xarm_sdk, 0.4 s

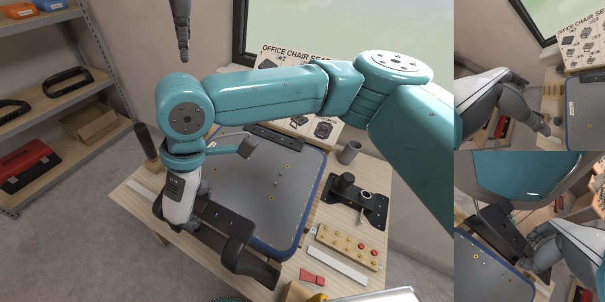R 304 16 379, 30 -24 -92, -71 59 -38, 33, tips 14 22 124, 24 70 125, 6 71 125. L 561 15 590, 0 0 -100, -100 0 0, 96, tips 15 12 123, 21 -106 124, 4 -106 125. Base. Camera 120 -11 745, 66 -9 -75, -14 -99 0
right.set_servo_cartesian([304.0, 16.3, 379.3, -157.4, 0.0, -129.3])
right.set_gripper_position(294)
right.move_thumb(13.8, 22.0, 124.1)
right.move_index(24.3, 69.6, 125.2)
right.move_middle(6.1, 70.7, 125.4)
left.set_servo_cartesian([561.2, 14.5, 590.1, -180.0, 0.0, -89.9])
left.set_gripper_position(850)
left.move_thumb(15.2, 12.0, 123.1)
left.move_index(21.2, -105.7, 124.2)
left.move_middle(4.1, -106.2, 125.3)
base.move(0.0, 0.0, 0.0)

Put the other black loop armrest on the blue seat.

right.set_servo_cartesian([323.1, -2.4, 302.5, -163.8, 0.1, -129.4])
right.set_gripper_position(155)
right.move_thumb(20.4, 64.0, 106.3)
right.move_index(20.9, 43.8, 116.0)
right.move_middle(5.4, 51.1, 116.8)
left.set_servo_cartesian([560.8, 14.2, 589.9, -180.0, 0.0, -90.0])
